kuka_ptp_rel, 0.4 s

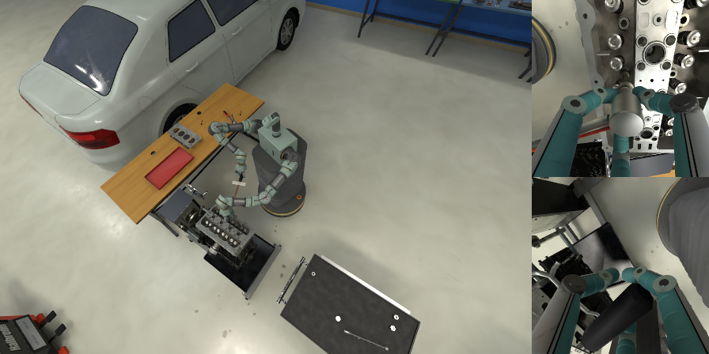R joints 120 16 -128 137 95 -66 1, 367 -81 897, 22 -2 -98, -71 68 -17, 17, tips 0 -10 147, 9 6 147, -13 25 149. L joints 84 18 -63 58 111 -130 -55, 663 191 962, 13 5 -99, 71 70 13, 15, tips 0 24 146, 12 -3 146, -8 -4 145. Torso joints 321. Base. Camera 686 885 2515, -25 -43 -87, -78 62 -9

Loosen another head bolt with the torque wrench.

R: PTP_REL {A1 0.25, A2 3.47, A3 -1.04, A4 -1.81, A5 0.87, A6 0.06, A7 -8.70}
R: GRIP(5.4)
R: SET_middle({middle_x 5.3, middle_y -10.6, middle_z -5.4})
L: PTP_REL {A1 0.28, A2 -0.29, A3 -0.55, A4 -0.48, A5 0.16, A6 0.28, A7 3.09}
L: GRIP(27.1)
L: SET_middle({middle_x -1.0, middle_y 1.2, middle_z 0.8})
